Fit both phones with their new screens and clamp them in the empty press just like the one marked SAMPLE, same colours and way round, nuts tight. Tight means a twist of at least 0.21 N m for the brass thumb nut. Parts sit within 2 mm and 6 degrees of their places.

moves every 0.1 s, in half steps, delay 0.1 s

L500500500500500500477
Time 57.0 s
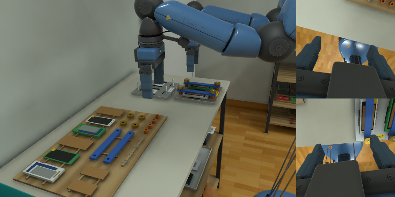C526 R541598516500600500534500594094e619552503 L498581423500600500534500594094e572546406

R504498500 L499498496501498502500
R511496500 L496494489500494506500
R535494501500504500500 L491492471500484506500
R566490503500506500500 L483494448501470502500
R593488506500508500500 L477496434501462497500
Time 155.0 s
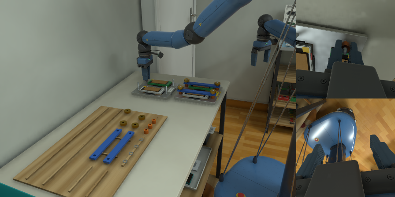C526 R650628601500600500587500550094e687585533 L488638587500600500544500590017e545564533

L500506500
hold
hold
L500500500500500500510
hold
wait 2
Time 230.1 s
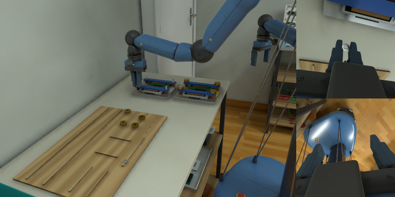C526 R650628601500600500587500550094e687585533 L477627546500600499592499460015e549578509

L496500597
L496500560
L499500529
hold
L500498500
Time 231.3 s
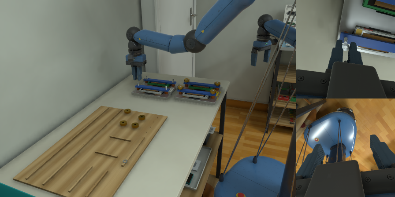C526 R650628601500600500587500550094e687585533 L477628564500600500592500460015e544571521

L500518500
L500516500
L500512500
L500510500
L500514500
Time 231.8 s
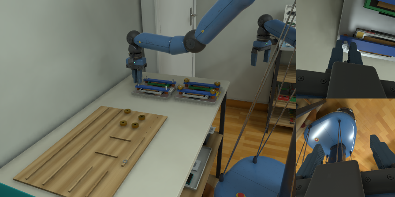C526 R650628601500600500587500550094e687585533 L477632564500600500592500460015e544571521

L500518500
L500514500
L500508500
hold
hold
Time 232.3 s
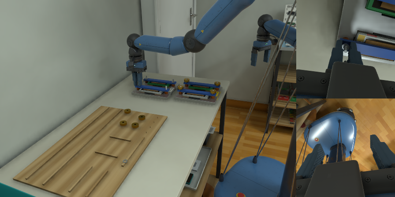C526 R650628601500600500587500550094e687585533 L477636564500600500592500460015e543570521

L500500500
hold
L500500500500500500510
hold
hold
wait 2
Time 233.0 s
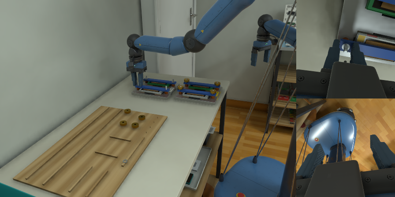C526 R650628601500600500587500550094e687585533 L477636564500600500592500460025e543570521

hold
L500480500
L501462497500500500504
L501456487
L501460470
L498474436
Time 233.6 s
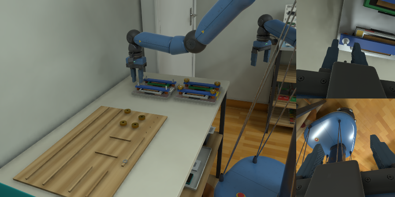C526 R650628601500600500587500550094e687585533 L477630563500600500592500460029e544571520

L497492406
L496500383
L495500370
L495500366
L495502366
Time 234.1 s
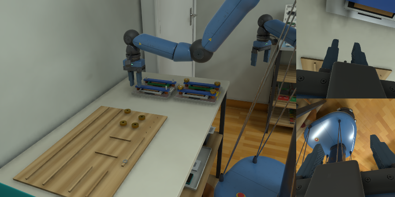C526 R650628601500600500587500550094e687585533 L476626537500600500592500460029e549579507

L495502366
L495500364
L495500364
L497504365
L495508366
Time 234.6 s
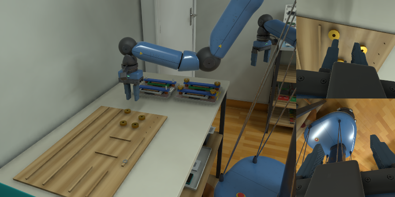C526 R650628601500600500587500550094e687585533 L474626499500600501592500460029e552582492

L495510366
L495514366
L495516366
L494516367
L493516365
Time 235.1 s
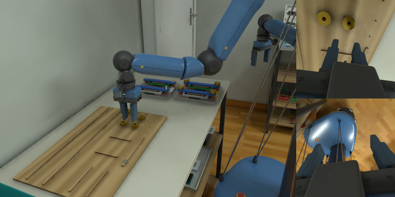C526 R650628601500600500587500550094e687585533 L473630462501600501592500460029e550581479

L493516365
L495516370
L496514387
L496510411
L496506443
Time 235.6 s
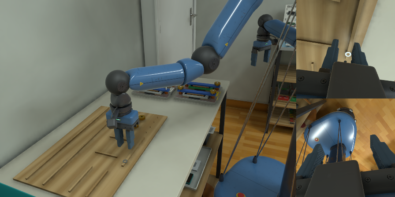C526 R650628601500600500587500550094e687585533 L471635427501600501592500460029e542572462

L498502473
hold
hold
hold
hold
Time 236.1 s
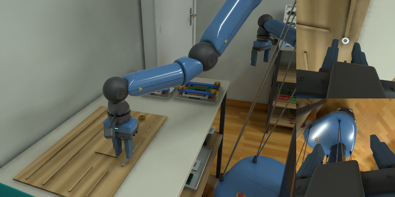C526 R650628601500600500587500550094e687585533 L471636419500600500592500460029e540568458

L499504498
L500512500
L500522500
L500530500
L500526500
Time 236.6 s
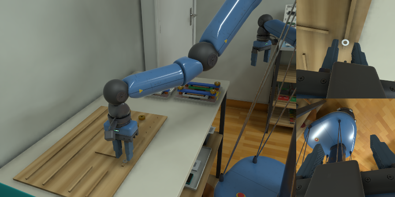C526 R650628601500600500587500550094e687585533 L471638419500600500592500460029e539568458

L500516500
L500506500
hold
L500500500500500500481
hold
hold
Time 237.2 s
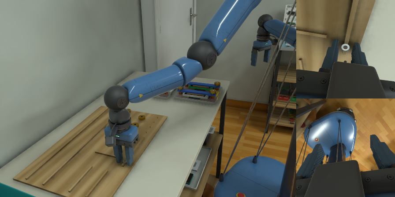C526 R650628601500600500587500550094e687585533 L471642419500600500592500460029e538567457

hold
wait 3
L501500502500500500494
hold
hold
hold
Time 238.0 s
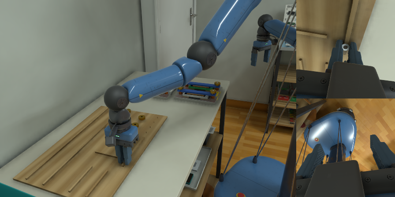C526 R650628601500600500587500550094e687585533 L471642419500600500592500460015e539567457

L500482500
L501460504
L508434520
L514420544
L524444576500500500500
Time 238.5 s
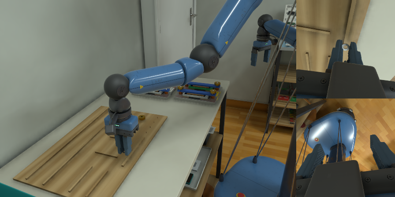C526 R649628601500600500587500550094e687585533 L472632422500600500592500460015e541570459

L533476603
L540494620
L541498628
L542502630
L542502630
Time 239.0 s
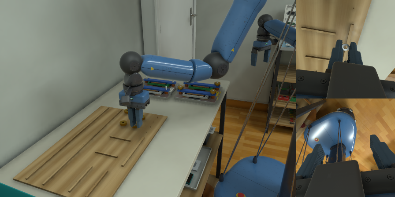C526 R650628601500600500587500550094e688585533 L481626452500600499592500460015e555583475

L542502632
L542502632
L542502632
L542502632
L542502632
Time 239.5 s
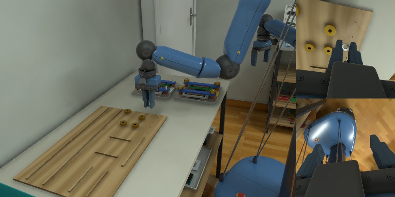C526 R650628601500600500587500550094e688585533 L493626487500600499592500460015e569589487

L542504632
L542504630
L542502630
L542504632
L540504626
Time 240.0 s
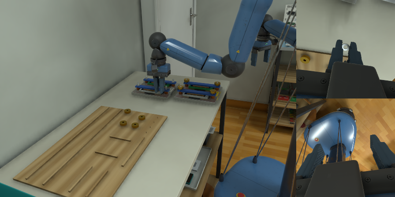C526 R650628601500600500587500550094e687585533 L505627523500600499592500460015e576591494

L534504611
L528502590
L519502557
L509500529
L503500512
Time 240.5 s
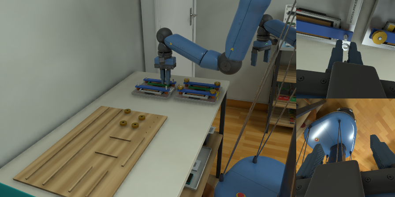C526 R650628601500600500587500550094e687585533 L513628546500600499592500460015e576590501

hold
hold
hold
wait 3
L499510498
L500518500
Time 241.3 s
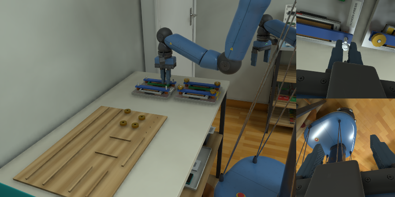C526 R650628601500600500587500550094e687585533 L513628547500600500592500460015e575590502

L500518500
L500516500
L500514500
L500512500
L500514500
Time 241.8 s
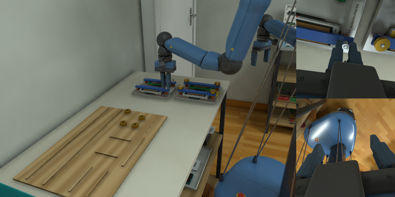C526 R650628601500600500587500550094e687585533 L513632547500600500592500460015e576590501

L500516500
L500514500
L500510500
hold
hold
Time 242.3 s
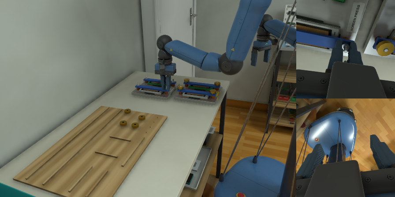C526 R650628601500600500587500550094e687585533 L513636547500600500592500460015e577590501

hold
L500500500500500500510
hold
hold
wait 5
L502480499
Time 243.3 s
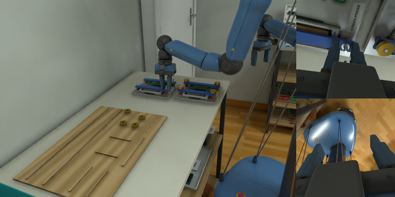C526 R650628601500600500587500550094e687585533 L513636547500600500592500460025e576590501

L499462498500498500518
L491460493500492500500
L480468482500482500500
L459480463500462500500
L440492442500442500500
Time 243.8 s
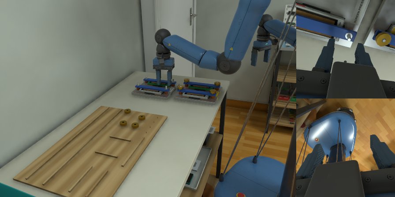C526 R650628601500600500587500550094e687585533 L510628544500600500596500470043e575590501

L423500427500426500500
L415502422500418500500
L413504419500416500500
L411510419500416500500
L411518419498416501500
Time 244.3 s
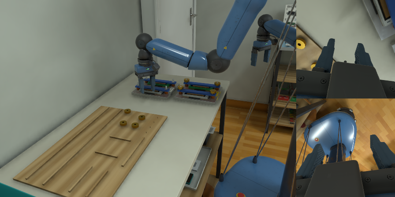C526 R650628601500600500587500550094e687585533 L487628524501600500591499542043e563587499

L414524420498418501500
L427524430499428503500
L441520446499442503500
L463514467501464502500
L482506483500484500500
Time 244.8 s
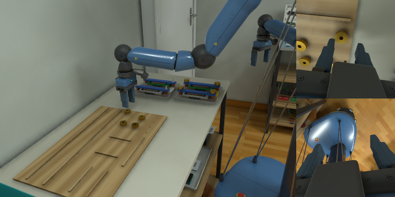C526 R649628601500600500587500550094e687585533 L467634505500600500545500589043e547580495

L493502494498494501500
hold
hold
hold
L503504501
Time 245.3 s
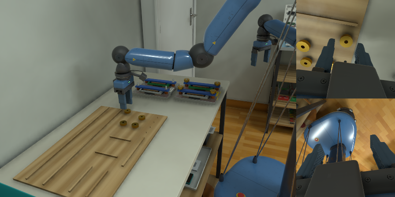C526 R650628601500600500587500550094e687585533 L466635504500600500541500591043e545579494

L503512501
L503524501
L501532502
L501526502
L500514500
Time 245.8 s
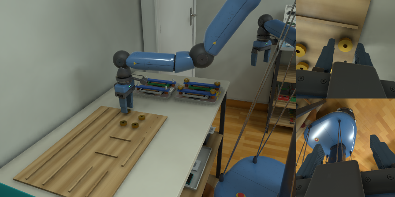C526 R650628601500600500587500550094e687585533 L467641505500600500541500591043e546579494

L500506500
hold
hold
L500498500500500500475
hold
hold
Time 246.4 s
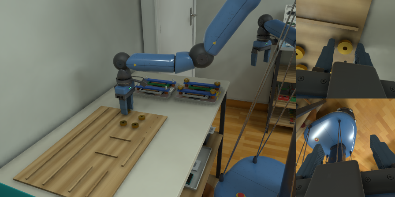C526 R650628601500600500587500550094e687585533 L467642505500600500541500591042e546579495

hold
hold
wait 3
L500482500
L501460502
L504432509502492499500
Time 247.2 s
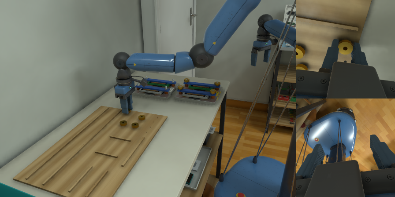C526 R650628601500600500587500550094e687585533 L466640505500600500541500591029e546579495

L508414525502478499500
L514432550500454500500
L520464576500432500500
L523488594499418498500
L524498602502410499500
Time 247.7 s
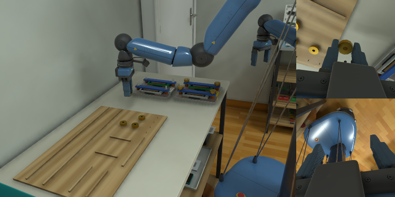C526 R650628601500600500587500550094e687585533 L469624515500600500509500600029e547579499

L526500606502406499500
L527500605502404499500
L527498605500404500500
L527500605500406500500
L527498605501404502500
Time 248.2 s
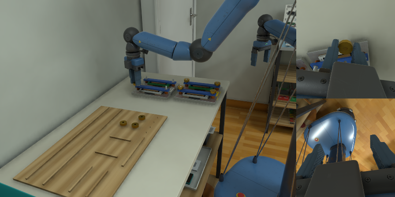C526 R650628601500600500587500550094e687585533 L477624544500600499429501571029e548577510

L528498607503402501500
L527500610502400499500
L526500608502402499500
L524498598501412502500
L521498580501426502500
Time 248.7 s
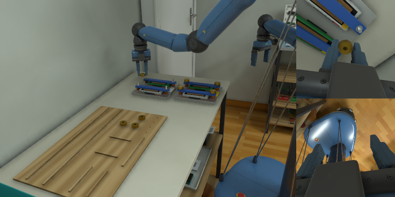C526 R650628601500600500587500550094e687585533 L484624574500600500401500486029e547571525

L515498554502448499500
L507498527502472499500
L502498510
L501498502500496500500
hold
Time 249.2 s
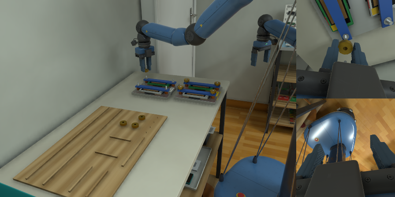C526 R650628601500600500587500550094e687585533 L488624587500600500415500448029e546566532

hold
hold
hold
hold
L500512500
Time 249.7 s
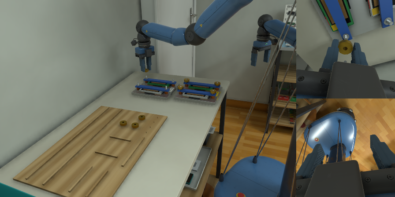C526 R650628601500600500587500550094e687585533 L488624587500600500415500447029e546566532

L499524498
L499524498
L500520500
L500516500
L500510500
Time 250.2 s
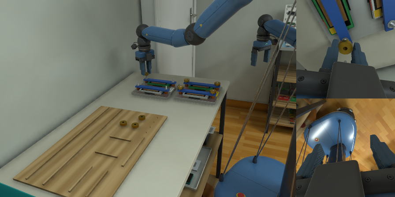C526 R650628601500600500587500550094e687585533 L488629587500600500415500447029e546566532

L500510500
L502512499
L500510500
L500506500
hold
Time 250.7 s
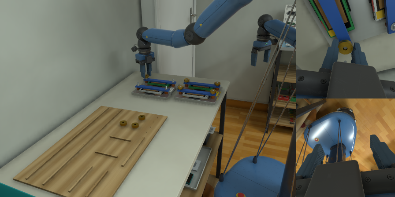C526 R650628601500600500587500550094e687585533 L488633587500600500415500447029e546565533

L500500500
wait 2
L500500500501528502500
L500500500501558502500
L500500500500584500500
L500500500500604500500
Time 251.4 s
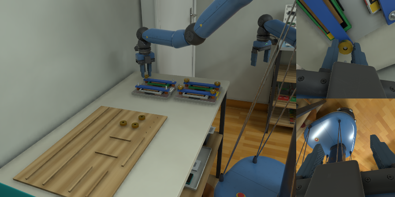C526 R650628601500600500587500550094e687585533 L488633587500600500403500474029e546566532

L500500500500614500500
L500500500500616500500
L500500500501616502500
L500500500501616502500
L500500500498616501500
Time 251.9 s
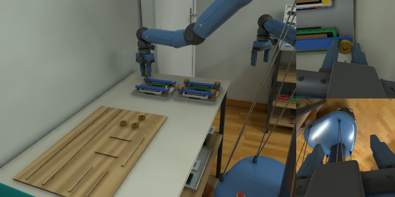C526 R650628601500600500587500550094e687585533 L488633587500600500431500573029e546565532

L500500500501616502500
L500500500501616502500
L500500500500616500500
L500500500500616500500
L500500500500616500500
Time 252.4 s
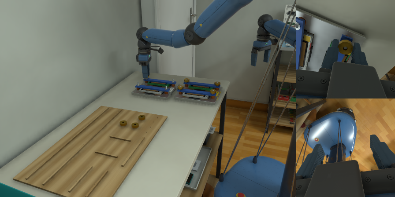C526 R650628601500600500587500550094e687585533 L488633587500600500534500594029e546565532

L500500500498614501500
L500500500498614501500
L500500500500616500500
L500500500500616500500
L500500500501616502500
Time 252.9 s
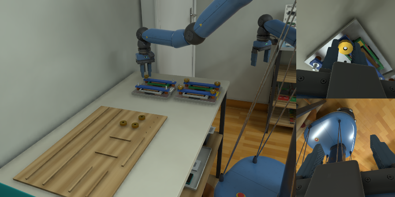C526 R650628601500600500587500550094e687585533 L488633587500600500599499513029e546565533

L500500500501616502500
L500500500498616501500
L500500500499616503500
L500500500501616502500
L500500500500616500500
